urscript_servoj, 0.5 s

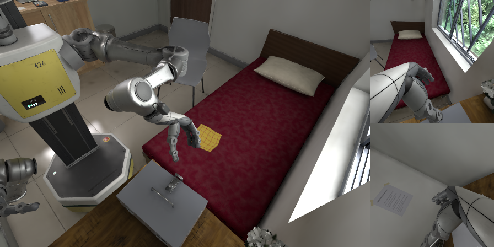R joints 16 13 -15 135 -26 -60 129, 613 -228 266, 84 51 17, 53 -85 -7, 104, tips 9 -10 133, 25 112 135, 7 113 135, -11 113 131. L joints 77 49 -59 112 56 -115 173, 709 189 215, 57 -21 -79, 0 -97 26, 77, tips 11 -4 134, 25 -97 135, 6 -98 135, -11 -98 131. Torso joints 556. Camera 895 -61 698, -41 51 -75, 74 67 5
servoj([0.2872, 0.2294, -0.2544, 2.3511, -0.4545, -1.0556, 2.2463]) # right
rq_move(0) # right
set_thumb([0.009, -0.010, 0.133]) # right
set_index([0.025, 0.112, 0.135]) # right
set_middle([0.007, 0.113, 0.135]) # right
set_ring([-0.011, 0.113, 0.131]) # right
servoj([1.3478, 0.8516, -1.0358, 1.9548, 0.9736, -2.0157, 3.0155]) # left
rq_move(66) # left
set_thumb([0.011, -0.004, 0.134]) # left
set_index([0.025, -0.097, 0.135]) # left
set_middle([0.006, -0.098, 0.135]) # left
set_ring([-0.011, -0.098, 0.131]) # left
set_torso([0.556])

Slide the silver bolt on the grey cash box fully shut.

servoj([0.2916, 0.2304, -0.2534, 2.3542, -0.4502, -1.0613, 2.2433]) # right
servoj([1.4015, 0.7149, -1.1017, 1.7144, 1.2506, -1.9643, 3.0152]) # left
rq_move(68) # left
set_index([0.025, -0.097, 0.136]) # left
set_torso([0.554])
